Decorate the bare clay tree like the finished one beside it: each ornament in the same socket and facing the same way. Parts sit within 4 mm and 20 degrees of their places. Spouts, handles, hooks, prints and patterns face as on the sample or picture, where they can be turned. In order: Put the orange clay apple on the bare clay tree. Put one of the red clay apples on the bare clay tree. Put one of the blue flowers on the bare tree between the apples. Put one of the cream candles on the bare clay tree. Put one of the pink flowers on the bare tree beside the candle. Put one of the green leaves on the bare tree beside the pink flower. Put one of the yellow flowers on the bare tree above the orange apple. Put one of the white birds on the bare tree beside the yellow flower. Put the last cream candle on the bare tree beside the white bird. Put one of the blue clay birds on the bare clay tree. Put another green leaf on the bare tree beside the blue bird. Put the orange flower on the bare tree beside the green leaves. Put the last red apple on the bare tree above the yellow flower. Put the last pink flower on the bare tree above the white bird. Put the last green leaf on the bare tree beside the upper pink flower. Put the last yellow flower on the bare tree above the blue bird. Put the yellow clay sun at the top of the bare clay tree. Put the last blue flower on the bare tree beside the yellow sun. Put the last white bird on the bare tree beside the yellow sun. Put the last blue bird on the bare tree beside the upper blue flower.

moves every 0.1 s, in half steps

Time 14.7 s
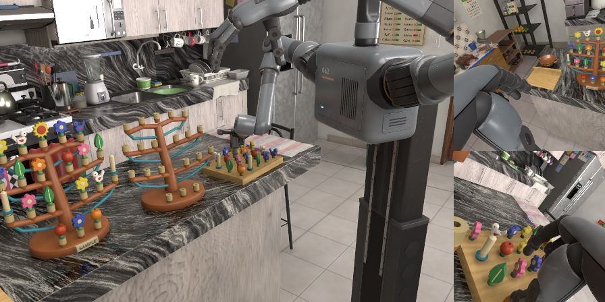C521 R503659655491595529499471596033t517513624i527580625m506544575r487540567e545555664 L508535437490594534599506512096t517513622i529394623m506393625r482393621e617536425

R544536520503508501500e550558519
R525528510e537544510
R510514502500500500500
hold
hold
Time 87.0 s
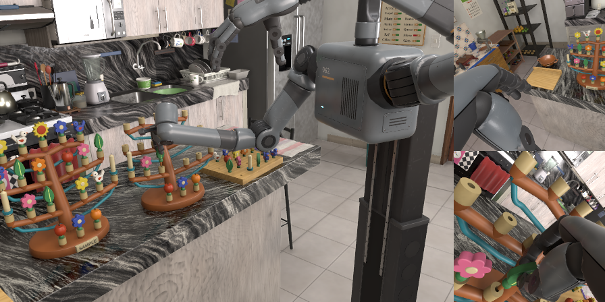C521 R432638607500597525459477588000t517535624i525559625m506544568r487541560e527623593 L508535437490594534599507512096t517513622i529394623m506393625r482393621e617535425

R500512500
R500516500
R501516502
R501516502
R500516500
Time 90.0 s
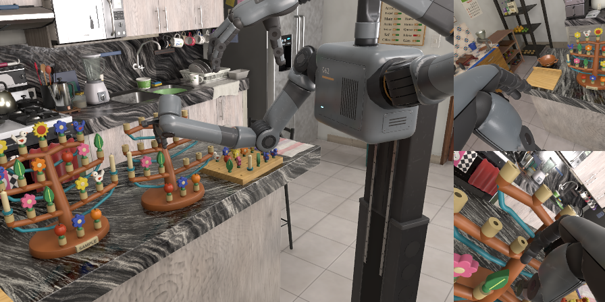C521 R437630606499597525458477588011t517527624i525566625m506543575r487540566e527623594 L508535437490594534599507512096t517513622i529394623m506393625r482393621e617535425

R563458553498496501500
R562476576498496501500
R555488586498494501500e552524527
R551494591498494501500e553522525
R549496592499494503500
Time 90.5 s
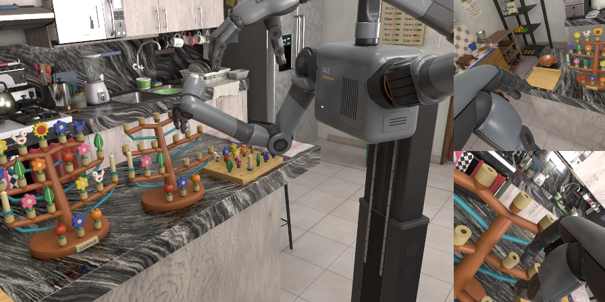C521 R451623623497597523454478586011t517527624i525566625m506543575r487540566e540630602 L509535438490594534599507512096t517513622i529394623m506393625r482393621e617535425

R548496590499494503500
R551498591499494503500
R548500590498494501500
R547502593498494501500
R546504594499494503500
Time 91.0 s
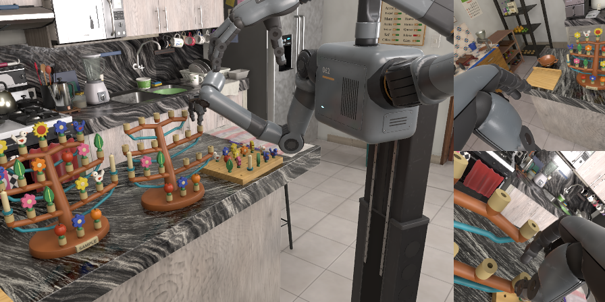C521 R465623650493598521449479584011t517527624i525566625m506543575r487540566e553632612 L509535437490594534599507512096t517513622i529394623m506393625r482393621e617535425

R546506594497492504500
R547506593496492502500e550496535
R546506591499494503500
R547508593499494503500
R546512594496492502500
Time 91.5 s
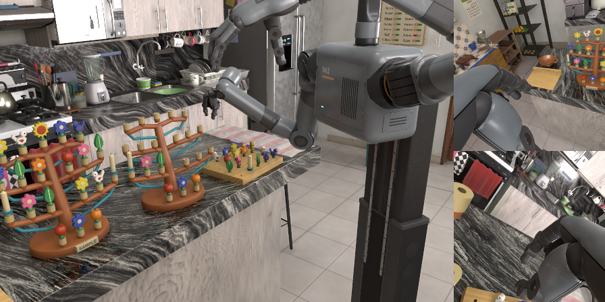C521 R476624673490598518445479581011t517527624i525566625m506543575r487540566e566631620 L509535437490594534599507512096t517513622i529394623m506393625r482393621e617535425

R545514592496492502500e541488533
R544516590499494503500e548482541
R544518590499494503500
R545524592497494504500
R543532588497494504500
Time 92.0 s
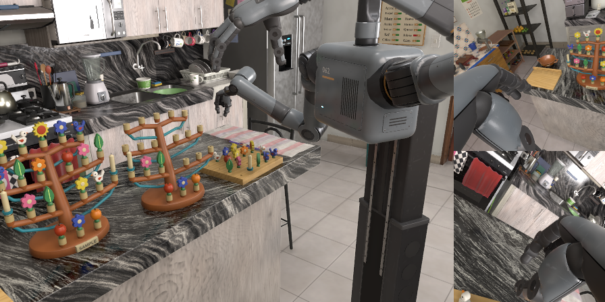C521 R488629698487598515440480577011t517527624i525566625m506543575r487540566e576627630 L509535437490594534599507512096t517513622i529394623m506393625r482393621e617535425

R541540585498494501500
R538550579498494501500
R535564572499494503500
R526578556499494503500
R518590540498496501500
